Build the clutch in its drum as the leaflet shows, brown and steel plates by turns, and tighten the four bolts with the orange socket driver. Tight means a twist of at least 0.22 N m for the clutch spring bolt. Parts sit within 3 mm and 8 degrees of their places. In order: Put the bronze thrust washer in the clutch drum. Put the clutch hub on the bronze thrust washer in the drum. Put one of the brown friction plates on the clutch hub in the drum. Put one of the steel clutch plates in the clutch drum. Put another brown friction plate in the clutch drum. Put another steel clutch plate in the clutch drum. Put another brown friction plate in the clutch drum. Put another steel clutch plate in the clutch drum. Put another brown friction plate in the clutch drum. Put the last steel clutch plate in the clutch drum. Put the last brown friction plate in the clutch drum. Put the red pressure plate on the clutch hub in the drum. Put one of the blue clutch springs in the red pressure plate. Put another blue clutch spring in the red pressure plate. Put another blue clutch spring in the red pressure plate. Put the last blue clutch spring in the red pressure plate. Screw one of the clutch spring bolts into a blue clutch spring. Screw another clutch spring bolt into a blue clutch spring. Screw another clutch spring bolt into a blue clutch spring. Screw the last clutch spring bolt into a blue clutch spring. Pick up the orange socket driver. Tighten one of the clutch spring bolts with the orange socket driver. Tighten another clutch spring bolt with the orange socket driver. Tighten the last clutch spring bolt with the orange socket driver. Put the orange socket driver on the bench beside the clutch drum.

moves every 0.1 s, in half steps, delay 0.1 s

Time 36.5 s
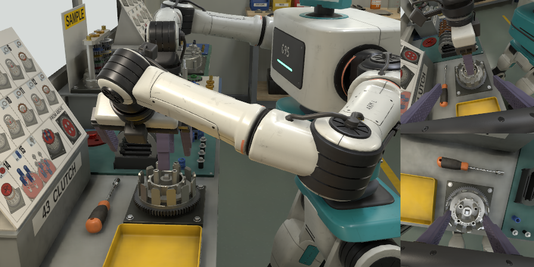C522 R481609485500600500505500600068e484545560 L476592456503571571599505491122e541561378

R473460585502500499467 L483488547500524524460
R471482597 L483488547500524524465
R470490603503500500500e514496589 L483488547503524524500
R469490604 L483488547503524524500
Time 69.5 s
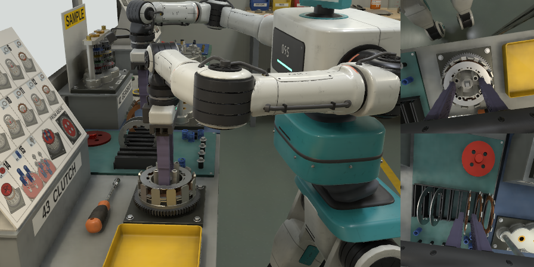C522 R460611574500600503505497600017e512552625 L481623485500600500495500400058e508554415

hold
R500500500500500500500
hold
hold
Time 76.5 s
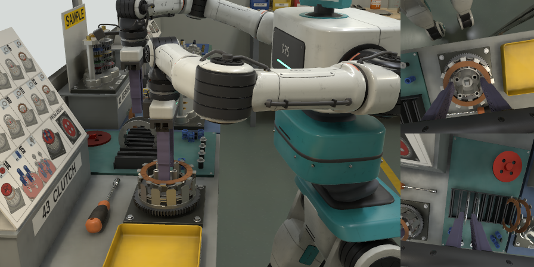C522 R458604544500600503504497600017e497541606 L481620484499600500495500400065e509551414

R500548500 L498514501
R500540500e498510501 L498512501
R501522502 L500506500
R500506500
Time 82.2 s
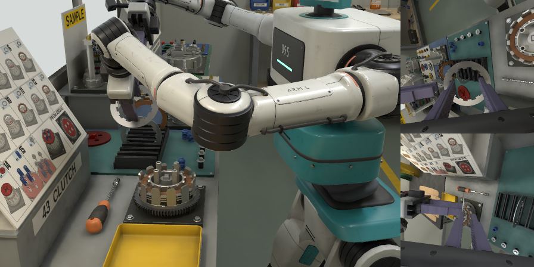C522 R461579534497577436504564576017e514551627 L461591515503574567496567426058e508562415

R498528584537500497500 L529520457469500501500
R499530581538500498500 L530522452466500500500
R497530579538500498500 L532522451466500500500
R499528581538500498500 L533520453466500500500
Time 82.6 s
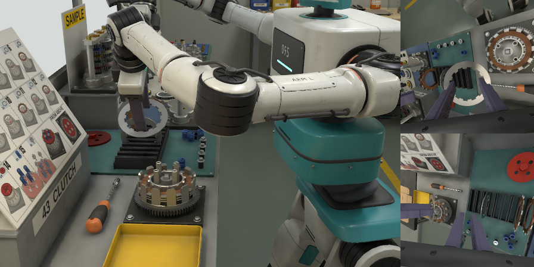C522 R461584552498591459504541591017e515548627 L468596505502588548496548413058e509555413

R499528581538500498500 L533522453464502502500
R499526581537500500500e502486499 L533522453463502500500
R499526581537500500500 L532520451466500500500
R499534575536500498500 L532522451466500500500
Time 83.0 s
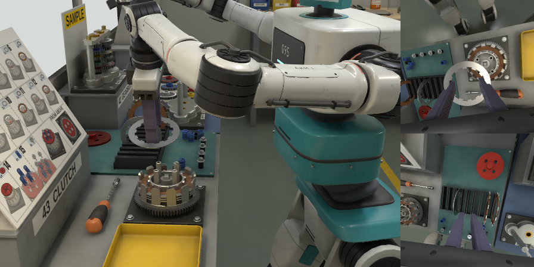C522 R460590570499599486505514599017e515546627 L475601494501597523495523403058e510548413

R500542564530500498500 L530528452466500500500
R499544538517500498500 L524540466474500501500
R501540513507500499500 L516552478484500500500
R500524500 L509552489
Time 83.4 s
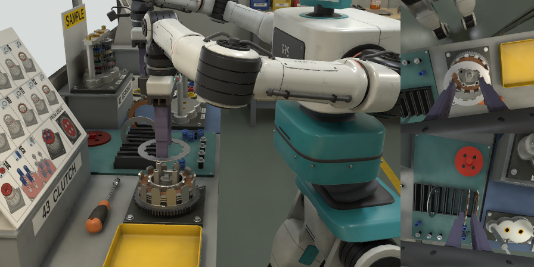C522 R460599581501600503505497600017e515547627 L481608485499600502495502400058e510545414

L502544496
R500500500 L500538500
L501532502
L500518500
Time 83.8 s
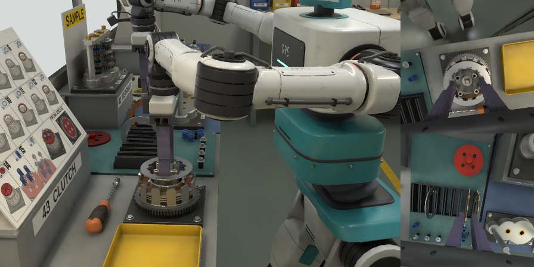C522 R460601581501600504505496600017e515548627 L481618484500600500495500400058e509550414

hold
hold
hold
R500522500 L498506501
R500542500 L498512501
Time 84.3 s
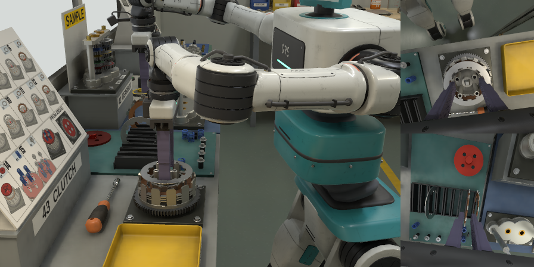C522 R460601581501600504505496600017e515548627 L481620484500600501495501400058e509551414

R500546500 L498514501
R499540498 L500512500
R500524500 L500508500
hold
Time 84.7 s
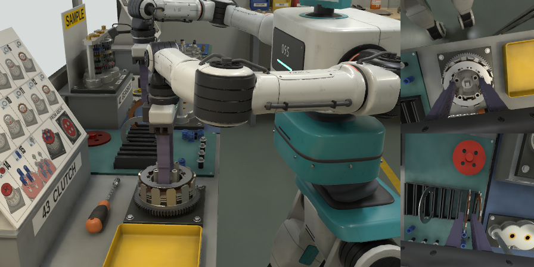C522 R460610581501600504505496600017e516551628 L481622485500600500495500400058e509553414

hold
R499500498500500500483 L500500500498500501493
hold
R500500500
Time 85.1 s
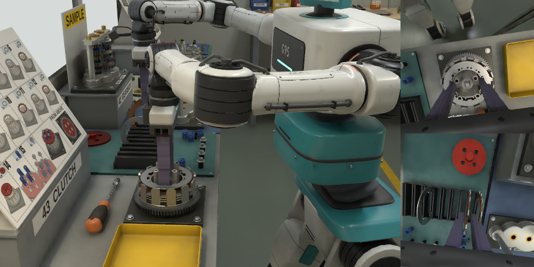C522 R460611581501600504505496600017e516552628 L481623485499600500496500400058e509553414

hold
hold
hold
R500494500 L500494500
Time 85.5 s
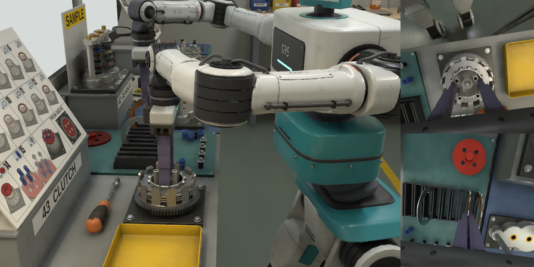C522 R460611581501600504505496600002e516552628 L481623485499600500495500400051e509553414

R500472500 L500472500
R500446497 L498446501502500499500e504468499
R500420497 L491432511510498496503
R499404496e491464487 L483430523520494496500
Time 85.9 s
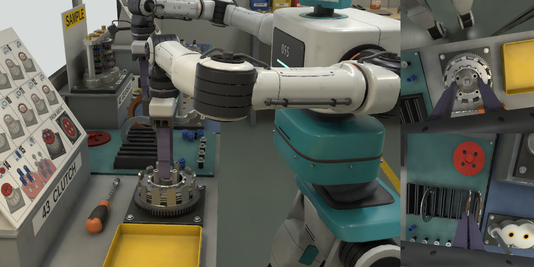C522 R460605581501600504505496600002e516550628 L481617485499600500495500400051e509549414

R499398496e487460482 L475444532527490495500
R501400492498500501500e493454482 L470458539533490495500
R500416473490500501500e496456483 L469466540534490494500
R502438451480500499500e493474485 L469466540534488494500
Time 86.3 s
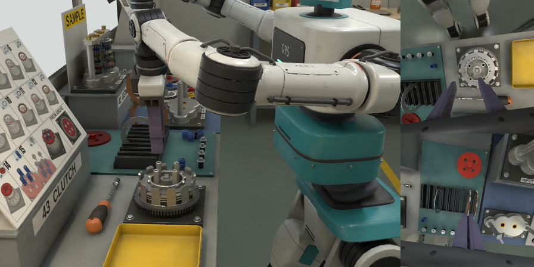C522 R460583580500600503505497600002e514541624 L476604491503598520502520402054e510548413

R501470431472500501500e495494494 L466464540533488495500
R500498421467500502500e501508504 L466462540533490495500
R502508416464500502500 L467464542534490494500
R502510416462500502500 L468464539534488494500
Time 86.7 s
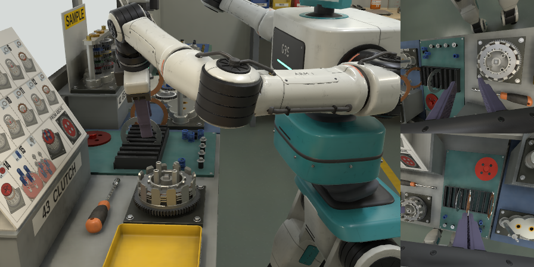C522 R460576566499599484505516599002e512539622 L469596500505590544511543411054e510552412

R500512415462500502500 L469464535533488495500
R500512415462500502500 L471466533529490496500
R502512414462500502500 L477474525521494497500
R502514416463500500500 L485482519517496498500
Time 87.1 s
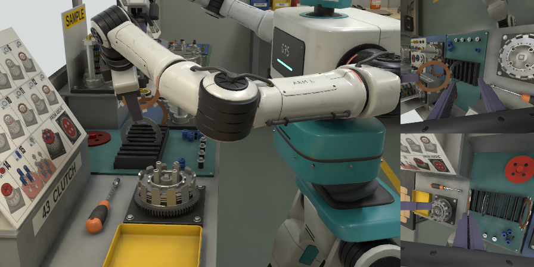C522 R460578547498590457504543590002e513544624 L462588508504576565521563425054e509557412

R501512419464500502500 L492490509510496499500
R501512425469500503500
R501510441476500503500
R500508460482500500500
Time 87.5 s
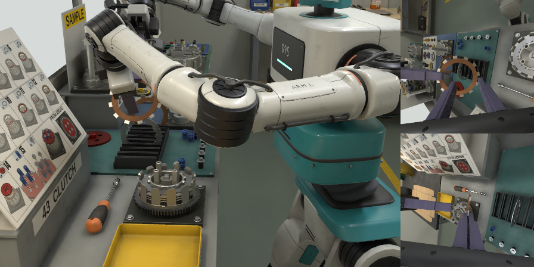C522 R461581529497577436504564576002e512550625 L460585511503571571523568431054e509559412

R500504479
hold
R500500500498500501500 L500500500
hold
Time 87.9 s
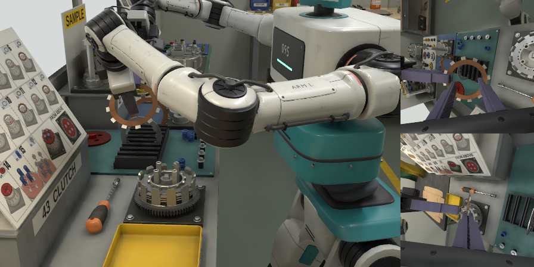C522 R461581524497571430503570571002e512552625 L460586511503571571523568431054e509559412

R500502500
L500502503
L501510513
L501518523
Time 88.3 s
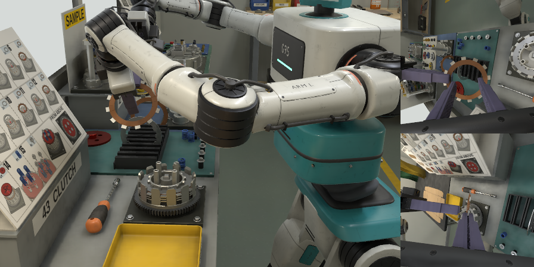C522 R461582524497570429503571570002e512552625 L460586511503571571523568431054e509559413

L501522526500502500500
L500520521500502503514
L501512513
hold
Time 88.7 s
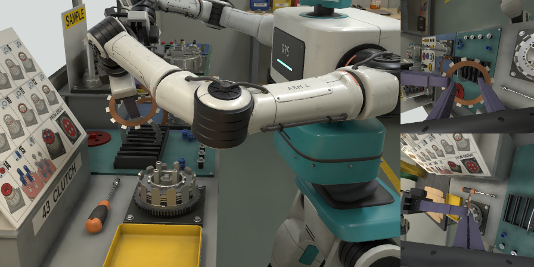C522 R461582524497571429503571571002e512552625 L460590516503571570522568430054e508561416

hold
R500500500500500500515
hold
hold
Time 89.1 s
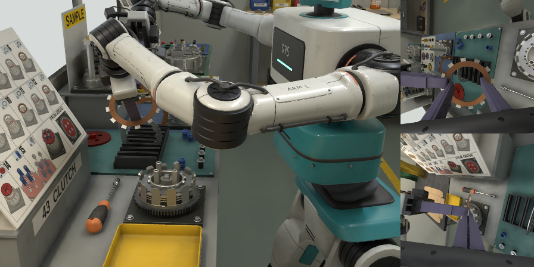C522 R461582524497571429503571571002e512552625 L460590516503571570522568430065e508561416

hold
R500498503
R501484520502500499500
R502472538506500500500 L502500499499500498500
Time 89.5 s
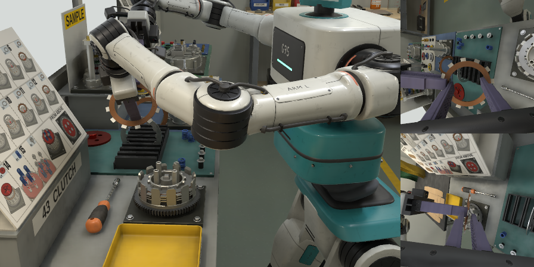C522 R461581524497571430503571571017e512552625 L460590516503571570522568430065e508561416

R500488545518500500500 L508504488492502499500
R497510542530500498500 L516512476481506503500
R496526535536500498500e484472482 L525518462476508505500
R495532534537500500500 L530520455470510505500
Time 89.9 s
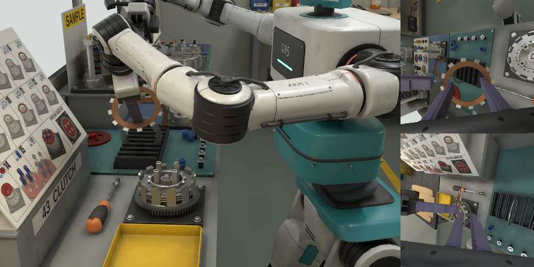C522 R460580534498581442504558581017e512549625 L462592513504577563519562424065e508559415

R498532534537500500500 L532520454467510505500
R498534534536500498500 L532522454466510506500
R496532532536500498500 L532522451466510506500
R496532532537500497500 L532520451467510505500
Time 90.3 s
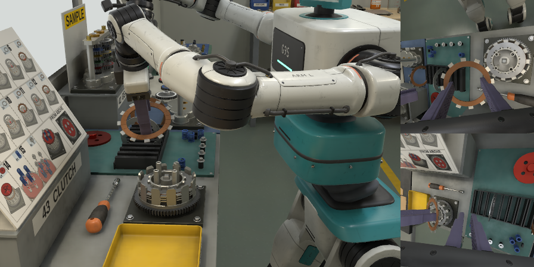C522 R460588541499594466504534594017e508544620 L470597502504591542510542410065e509553414

R496530532537500500500 L532522451466512503500e504464502
R496532532537500500500 L532522451464512505500e502466506
R498538531534500500500 L532522454466510506500
R497544527528500499500 L530528455467510505500
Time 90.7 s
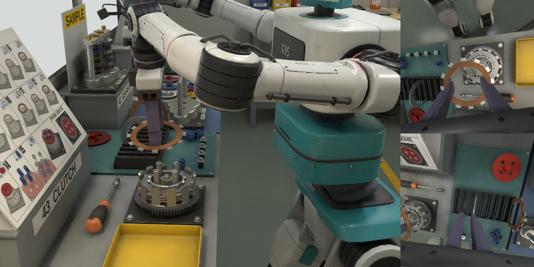C522 R459595548500600493504507600017e503541614 L476602492502598517501517401065e510546414

R499546517517500498500 L524540463476508503500
R501542507 L516552476483504502500
R500524500 L508554488490502501500
L503546497
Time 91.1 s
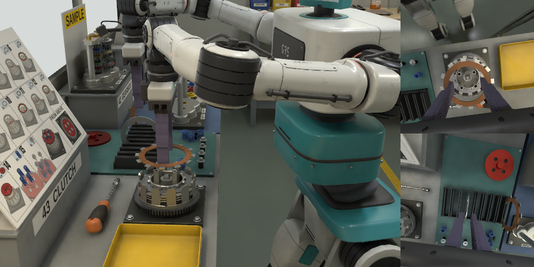C522 R459604551501600504505496600017e500543611 L481611484500600500496500400065e509546415

L501540502
L500532500
L501518502
hold
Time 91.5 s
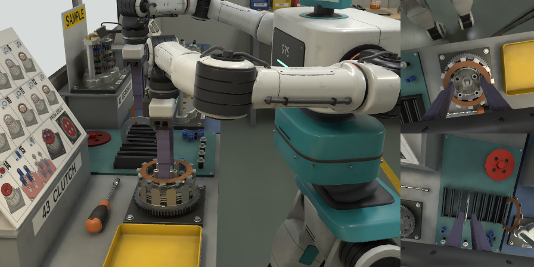C522 R459604551501600503505497600017e500543611 L481620484500600500496500400065e509550415

L500500500
hold
R500504500
R500522500 L500506500
R500540500 L500512500500502500500
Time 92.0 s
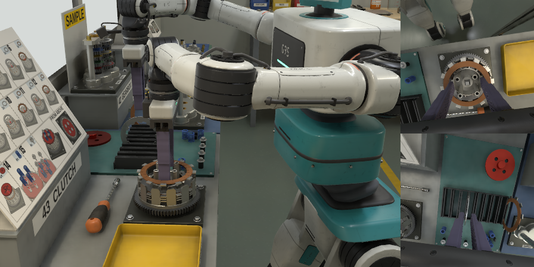C522 R459605551500600503505497600017e500543611 L481620484500600500496500400065e509550415

R500546500 L499514498
R500540500 L499512498
R501522502 L500508500
hold
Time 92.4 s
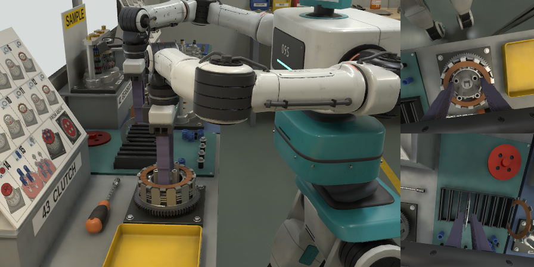C522 R459614551501600503505497600017e500547612 L481623484500600500495500400065e509552415

R500500500
R500500500500500500483 L500500500500500500490
L500500500500500500490
L500500500500500500490
hold
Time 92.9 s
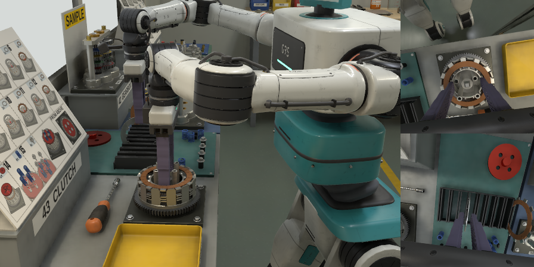C522 R459614551501600503505497600017e500547612 L481623484500600500495500400057e509552415

hold
hold
R500496500 L500496500
R499472498e502480496 L500474500
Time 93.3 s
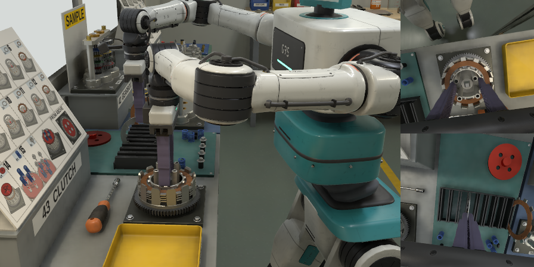C522 R459614551501600503505497600001e500547612 L481623484500600500495500400055e509552415

R500444497 L498448501503500500492
R502418496 L492432509510500499500
R500404497 L483428523518500500500
R499398496 L474442534526500499500
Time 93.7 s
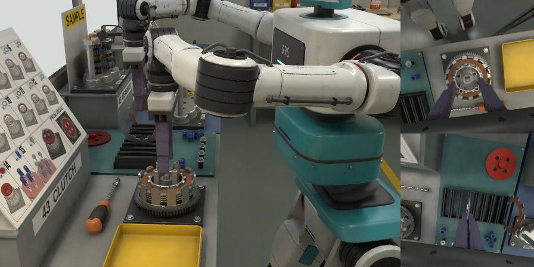C522 R459603551501600503505497600001e500542611 L480613485500600503495503400047e509548414

R500400494 L469458538533500498500
R501410486490500501500 L466464540536500498500
R502430475480500501500 L467464542536500498500e504514489
R502462469472500501500 L467464542534500500500
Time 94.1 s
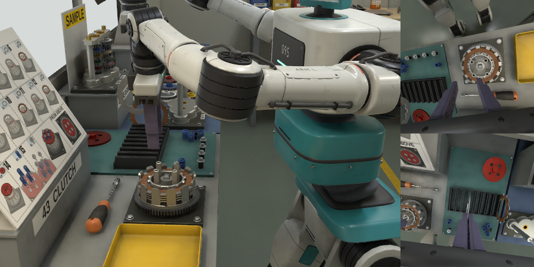C522 R459581549500600500505500600001e501535608 L474602493501597526495526404047e510550412

R501490462467500502500 L466464540534498500500
R501506459464500502500e518522532 L466464540536498498500
R504510459463500500500 L468462539536500498500
R504510459463500500500 L469464538533500501500
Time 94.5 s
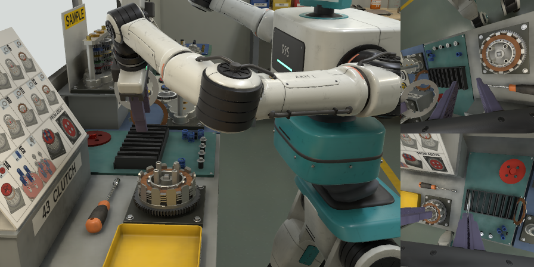C522 R459577541499597476504524597001e504537613 L467594502502586550496550414047e510554411

R501510459464500502500 L472466535530498501500
R501510459464500502500 L480474526523498499500
R504512459464500502500 L486482517516500500500
R504512462464500502500 L492490509508500501500
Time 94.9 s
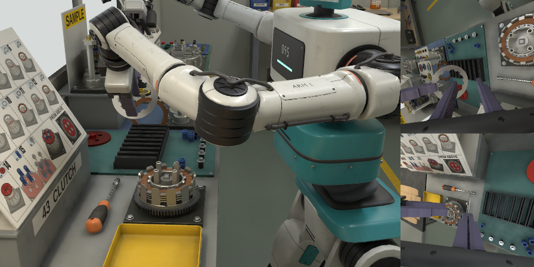C522 R460579532498587451504549587001e507544620 L461587510503573568497568427047e509559412

R502512466469500501500 L497498503
R502508472476500500500
R502506477483500502500
R499502490490500501500
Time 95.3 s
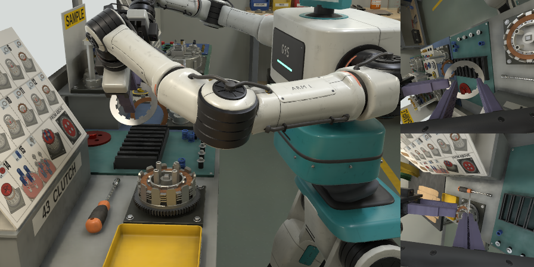C522 R460582524497574432503568573001e511552624 L460585511503571571497571429047e509560413

hold
hold
hold
L499510511
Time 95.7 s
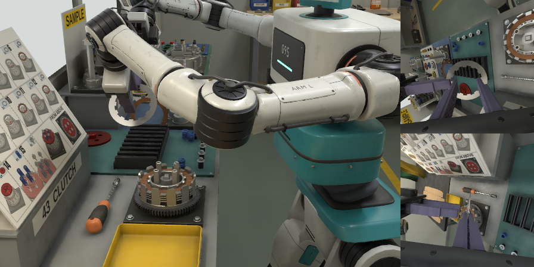C522 R460582523497571429503571570001e511553625 L460586511503571570497571429047e509560413

L501520523
L501522526
L500518521501502502514
R502500499 L501512513
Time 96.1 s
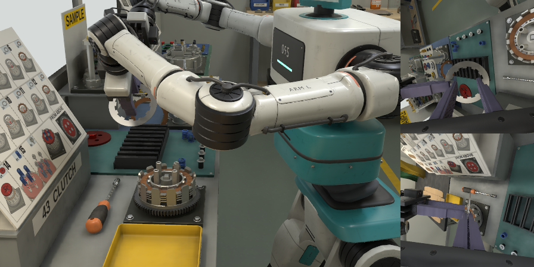C522 R460582523497571429503571571001e511553625 L460589515503571570497570429047e508561415

L501506504500500500500
L500500500
hold
hold
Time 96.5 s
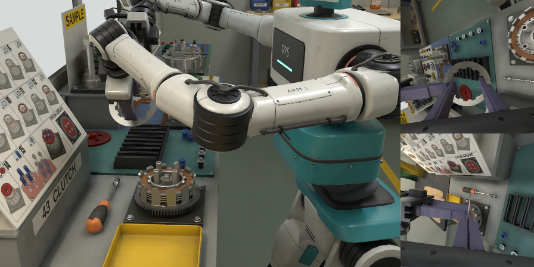C522 R461582523497571429503571571001e511553625 L460591516503571571496571429058e508562416

R500500500500500500516
hold
hold
hold
R501498504
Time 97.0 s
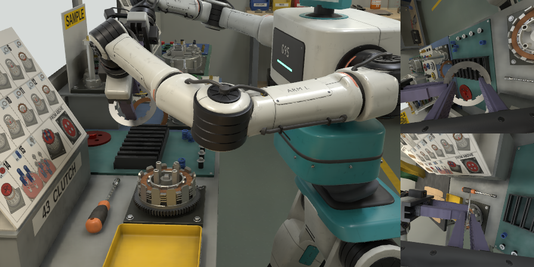C522 R460582523497571429503571571017e511553625 L460590516503571571496571429058e508562416

R501482523
R501470544506500500500 L502502499
R499484569517500498500 L508506488492500499500
R500506588528500499500e518482511 L517512474482500500500
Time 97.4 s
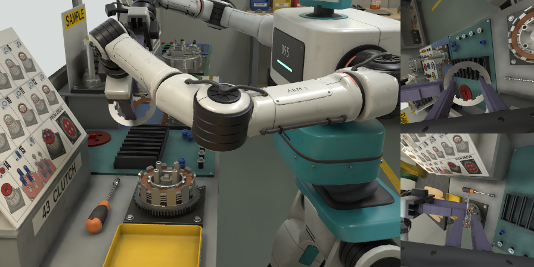C522 R461579528497572430503570572017e513552626 L460590516503571571496571429058e508562416

R499522594534500500500 L524516463473500502500
R499528594538500498500 L531518457469500501500
R499530594538500498500 L533520453466500500500
R499530594538500498500 L532522451466500500500
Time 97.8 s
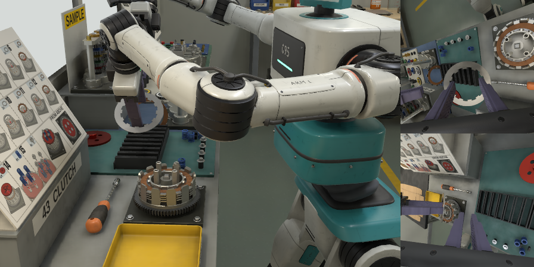C522 R461582548497586449504551586017e516549628 L465594509502583556496556418058e509556413

R499528594538500498500 L533522453466500500500
R498528592538500498500 L533522453464500502500
R499528594538500498500e503490500 L533522453464502502500
R499528594538500498500 L533522453466502500500
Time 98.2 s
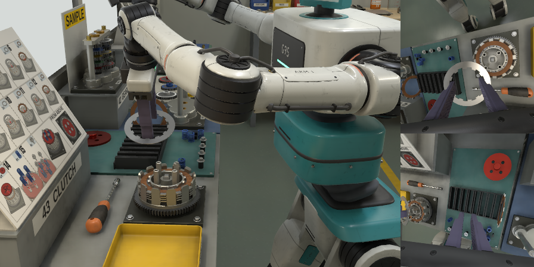C522 R461588568499597475504525597017e517548629 L472599498501594533496533406058e510550413

R498532586536500498500 L533522453466500500500e501470510
R499540572530500498500 L530526455466500500500e499476511
R500544543517500498500 L522540465476500500500e498492507
R499542514507500499500 L514552477484500500500
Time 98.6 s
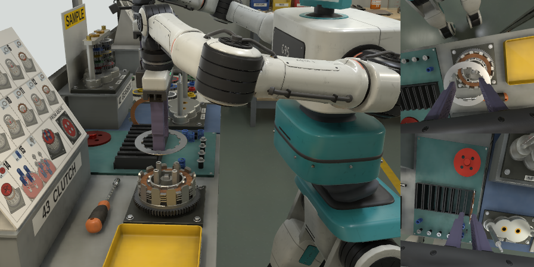C522 R461596587500600500504500600017e519548630 L479604488499600507495507400058e510544414

R498526501 L508552488492500499500
L503546497
L501538502
L501530502
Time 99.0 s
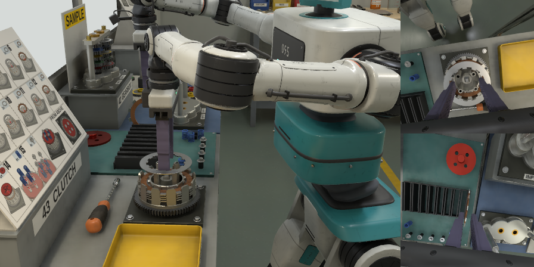C522 R460601589501600504504496600017e519550630 L481615484500600500495500400058e509547415

L500516500
hold
hold
L500500500
R500504500
